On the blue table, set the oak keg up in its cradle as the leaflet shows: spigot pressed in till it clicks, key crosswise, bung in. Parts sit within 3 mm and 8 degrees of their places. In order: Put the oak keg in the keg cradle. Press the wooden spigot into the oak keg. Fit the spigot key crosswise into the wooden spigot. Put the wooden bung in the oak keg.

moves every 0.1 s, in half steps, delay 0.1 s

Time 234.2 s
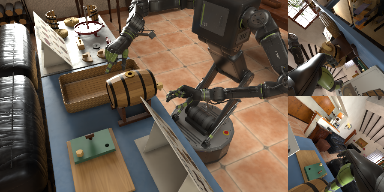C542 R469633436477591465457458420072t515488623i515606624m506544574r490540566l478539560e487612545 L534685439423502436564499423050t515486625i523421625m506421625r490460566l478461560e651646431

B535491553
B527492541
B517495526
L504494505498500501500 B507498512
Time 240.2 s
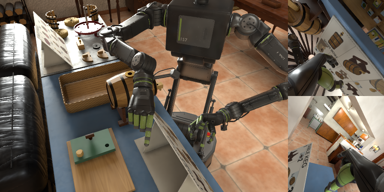C542 R500633359495591458498458409072t515488623i515606624m506544574r490540566l478539560e465612469 L556685392462502408592500462050t515486625i523421625m506421625r490460566l478461560e663646438

R470520523507516502500t500512502i500483502
R449536539514526504500t500512501i500484501
R435548550520534504500t500511500i500489500
R428554554522540505500i500490500
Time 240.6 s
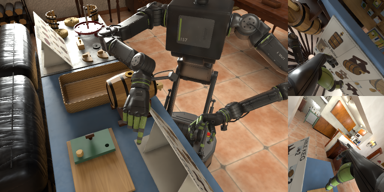C542 R491639365488593467485465408053t515498625i516588626m506544574r490540566l478539560e461613472 L556685392462502408592500462050t515486625i523421625m506421625r490460566l478461560e663646438

R426556555524542506500i500496500
R422558557525542508500t499503498i499496499
R422558557524542506500t499510500i499498500
R421558555524542506500t500508500i500491499m500500499l501500499
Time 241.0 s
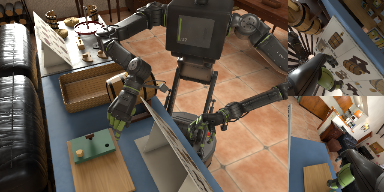C542 R474652378477597489457480412042t515505624i515581625m506544574r490540566l478539560e459615474 L555685392462502408592500462050t515486625i523421625m506421625r490460566l478461560e663646438

R421558555522542507500t500503500i500499500m499500500l501500500
R422560557523542509500t500501500i500499500m499500500
R421560555524542506500t500502500i500504501m500500501
R421560555524542506500i500502500
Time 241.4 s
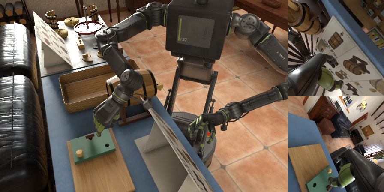C542 R456666391473595514431491428035t515511625i515578625m505544574r490540566l479539560e459618474 L555685392462502408592500462050t515486625i523421625m506421625r490460566l478461560e663646438

R421560555524542506500
R426556555522540507500
R435554553521536506500
R454542545515528505500
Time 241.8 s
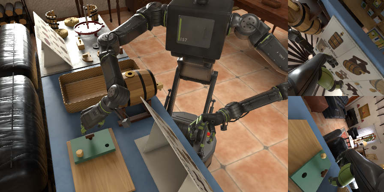C542 R440679404477589539412499452034t515513625i515580625m506544575r490540566l479539560e462624473 L555685392462502408592500462050t515486625i523421625m506421625r490460566l478461560e662646438

R475526532511520504500
R492510518
R498502507501502502500
hold
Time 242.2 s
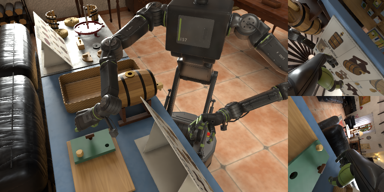C542 R435684409481586547407500463034t515513625i515580625m506544575r490540566l479539560e463626472 L555685392462502408592500462050t515486625i523421625m506421625r490460566l478461560e663646438

hold
hold
hold
R501498502
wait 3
R500516503t500504500i500497500m500500499
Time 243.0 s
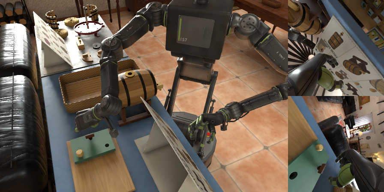C542 R435684409481586547407500463034t515513625i515580625m506544575r490540566l479539560e464626471 L555685392462502408592500462050t515486625i523421625m506421625r490460566l478461560e663646438

R501536504t501511499i501489499m500500497r500500498l500501498
R504552505t500505500i500495500m500500499r501500500l500500499
R504556505t500498500i500502500m500500501r500500501l500500501
R501546504l500500501
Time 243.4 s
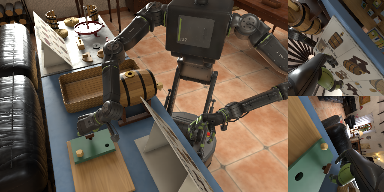C542 R435695409481586547407500463025t515519624i515575625m506543573r490540566l479539559e467631470 L555685392462502408592500462050t515486625i523421625m506421625r490460566l478461560e663646438

R501528504500500500500
R500510503
R500502503
hold
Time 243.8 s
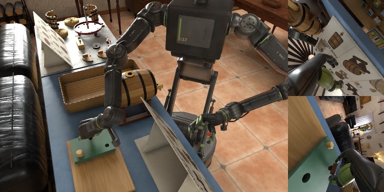C542 R435699410481586548407500463030t515515624i515578625m506544574r490540566l479539560e468633470 L555684392462502408592500462050t515486625i523421625m506421625r490460566l478461560e663646438

hold
Rt500506500i500495500
hold
Rt500506500
Rt500504500i500496500
Rt500500499i500500501
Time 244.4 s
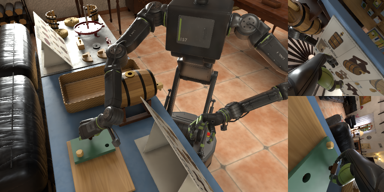C542 R435699410481586548407500463023t515521624i515574625m506544574r490540566l479539560e468633470 L555685392462502408592500462050t515486625i523421625m506421625r490460566l478461560e663646438

Rt500504499i500495499m500500499r500500499l500500499
Rt501509498i501490498m500500497r500500497l501500497
Rt500512498i501487497
Rt501512498i501489498m500500497r500500497l501501497
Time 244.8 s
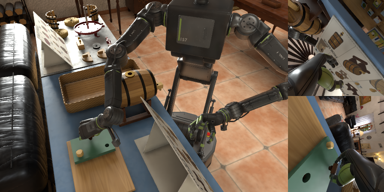C542 R435699410481586548407500463021t515521624i515572625m506544572r490540564l479539558e468633470 L555685392462502408592500462050t515486625i523421625m506421625r490460566l478461560e663646438

Rt501513498i501489498m500500497r500500497l501500497
Rm500500497l500500498
Ri501488498m500500497r500500497l500500498
Rm500500497l500500498
R500496503m500500497r500501497l500501498
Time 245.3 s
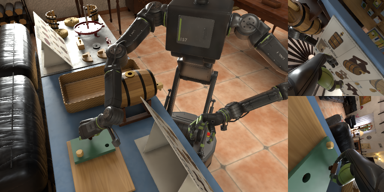C542 R435699410481586548407500463020t515523624i515573625m506544568r490540560l479540554e468633470 L555685392462502408592500462050t515486625i523421625m506421625r490460566l478461560e663646438

R500488503
R500476503m500500497r500501498l500501498
R503458503e485484510
R505442503500494500500e475480514
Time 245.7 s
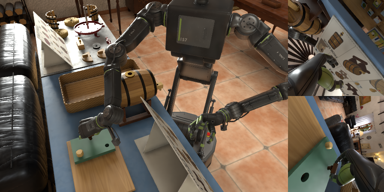C542 R436696410481586548407500463020t515523624i515573625m506544564r490541558l478541552e466631471 L555685392462502408592500462050t515486625i523421625m506421625r490460566l478461560e663646438

R521422506500480500500m500501499r499501499l500501499
R537408513500468500500
R550396518500456500500
R557392520502450499500t500512498r500501499
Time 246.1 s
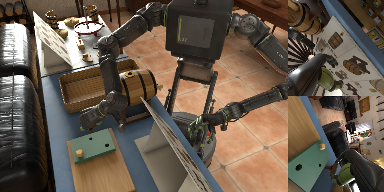C542 R441678411472586543416499446021t515523624i515572625m506545563r490542556l478542551e454621479 L555685392461502408592500461050t515486625i523421625m506421625r490460566l478461560e663646438

R559388520502448499500
R559388520502446499500
R558390519502446499500
R555394518500448500500
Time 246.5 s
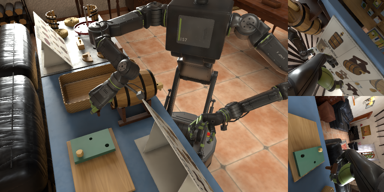C542 R453654415457586528444499417021t515522624i515572625m506545563r490543556l478542551e447609488 L555685392462502408592499462050t515486625i523421625m506421625r490460566l478461560e662646438

R544416515500460500500
R529444509502474499500
R514470504502486499500
hold
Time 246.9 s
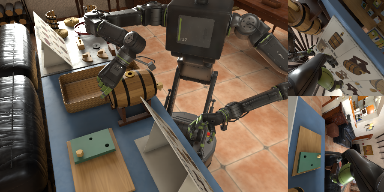C542 R461638417451586516468499405021t515522624i515572625m506545563r490543556l478542551e445603492 L555684392462502408592500462050t515486625i523421625m506421625r490460566l478461560e662646438

R500498503
hold
hold
B494501502
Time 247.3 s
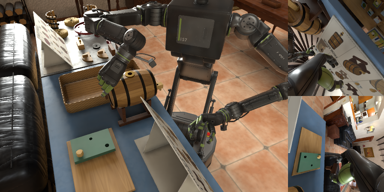C542 R461638417451586516469499405021t515522624i515572625m506545563r490543556l478542551e444603493 L555684392462502408592500462050t515486625i523421625m506421625r490460566l478461560e662646438

B483504504
B471507507
B461509510
B452511513
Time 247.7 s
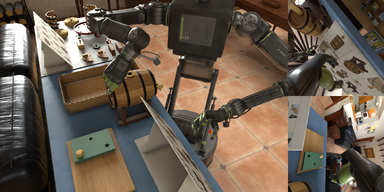C542 R470638424451586515471500404021t515522624i515572625m506545563r490543556l478542551e452603500 L564685401463502407593499463050t515486625i523421625m506421625r490460566l478461560e671646449

B445512514
B440513515
R500500500 B439514516
B438514516
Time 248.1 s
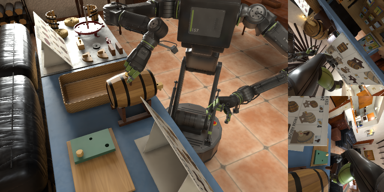C542 R490638442450586512475499403021t515522624i515572625m506545563r490543556l478542551e468603516 L585684423468502405595499468050t515486625i523421625m506421625r490460566l478461560e689646476

B441513515
B446512514
B453510512
B461508510
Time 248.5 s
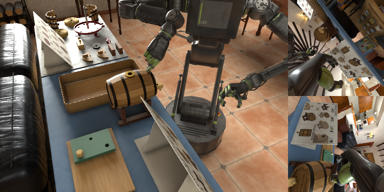C542 R508637460449586510479499402021t515522624i515572625m506545563r490543556l478542551e482603532 L604684445472501404596500472050t515486625i523421625m506421625r490460566l478461560e704646501

B472507507
B484504504
hold
hold
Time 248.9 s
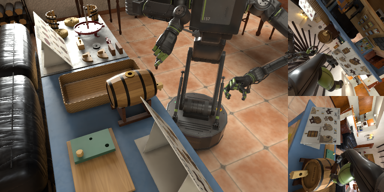C542 R514637466449586509481499402021t515522624i515572625m506545563r490543556l478542551e487603538 L610684453473501404596500473050t515486625i523421625m506421625r490460566l478461560e710646511

hold
hold
hold
hold
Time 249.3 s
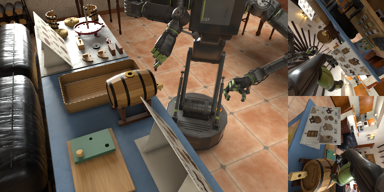C542 R513638465449586510481500402021t515522624i515572625m506545563r490543556l478542551e486603538 L609685451473502404596499473050t515486625i523421625m506421625r490460566l478461560e710646510

hold
hold
hold
hold
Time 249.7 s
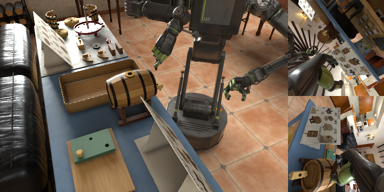C542 R513638465449586509481499402021t515522624i515572625m506545563r490543556l478542551e487603538 L609685452473502404596499473050t515486625i523421625m506421625r490460566l478461560e710646511

R512500516500490500500
R526502533500480500500
R539508551500468500500
R548518562500456500500
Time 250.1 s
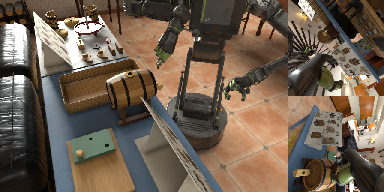C542 R518639471448585502495499400021t515522624i515572625m506545563r490543556l478542551e484604542 L609684452473502404596500473050t515486625i523421625m506421625r490460566l478461560e710646511

R542542559500450500500
R529566546500450500500
R509580529500456500500
R488580513502464499500
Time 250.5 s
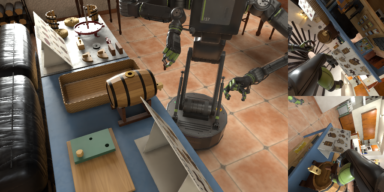C542 R524653479450585483531499405021t515522624i515572625m506545563r490543556l478542551e477610554 L609684452473502404596499473050t515486625i523421625m506421625r490460566l478461560e710646510

R466562497502478499500
R453540485500492500500
R459522486500498500500
R470512489
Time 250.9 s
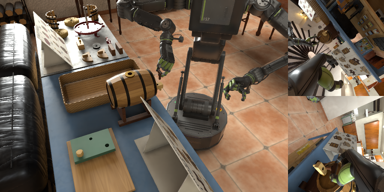C542 R516663477452585479541500409021t515522624i515572625m506545563r490543556l478542551e474615562 L609684452473502404596499473050t515486625i523421625m506421625r490460566l478461560e710646510

R486504496
hold
R501498502
hold
hold
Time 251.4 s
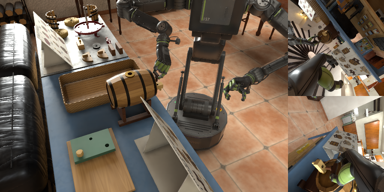C542 R514664476452585479541500409021t515522624i515572625m506545563r490543556l478542551e473615563 L609684452473502404596499473050t515486625i523421625m506421625r490460566l478461560e710646510

hold
R502504499
R502512496499500498500
R502516496
R502514499
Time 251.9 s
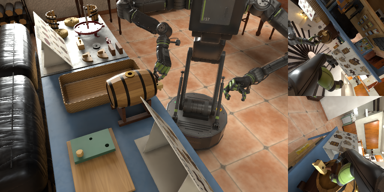C542 R514667475453586478540499409021t515522624i515572625m506545563r490543556l478542551e474616562 L609685452473502404596499473050t515486625i523421625m506421625r490460566l478461560e710646510

R502508499
hold
hold
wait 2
R501498504496500501500
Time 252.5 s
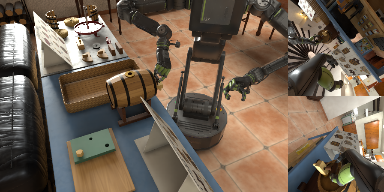C542 R514668475453586478540499409021t515522624i515572625m506545563r490543556l478542551e474617562 L609684452473502404596499473050t515486625i523421625m506421625r490460566l478461560e710646510

R503498503491502505500
R504498505484504512500
R504498505480506514500
R504498505484506512500
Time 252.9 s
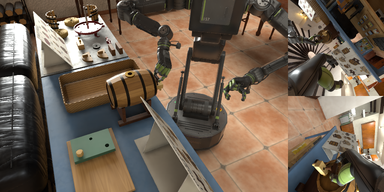C542 R514668475448580472539493408021t515522624i515572625m506545563r490543556l478542551e474619562 L609684452473502404596499473050t515486625i523421625m506421625r490460566l478461560e710646510

R503498503488504510500
hold
hold
hold
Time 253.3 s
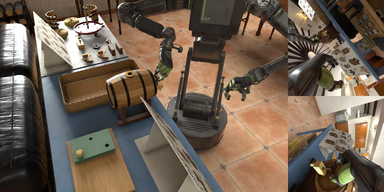C542 R514668475442575468537489408021t515522624i515572625m506545563r490543556l478542551e475621561 L609685452473502404596499473050t515486625i523421625m506421625r490460566l478461560e710646510

R500498503498500501500
R500500503
R500500503498502501500
hold
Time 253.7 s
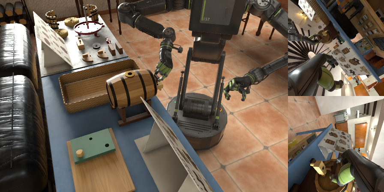C542 R514668475441574468536488408021t515522624i515572625m506545563r490543556l478542551e475621561 L609684452473502404596499473050t515486625i523421625m506421625r490460566l478461560e710646510

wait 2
R500500503
R500502503501498502500
R500504500
R500504500
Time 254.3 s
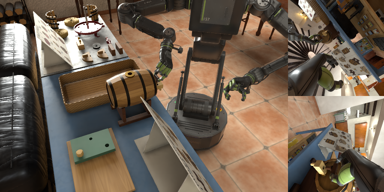C542 R514668475441574468537489408021t515522624i515572625m506545563r490543556l478542551e475621561 L609684452473502404596499473050t515486625i523421625m506421625r490460566l478461560e710646510

R504506502e502480487
R504506502e505450478
R500506503e506444479
R498498501e500514506
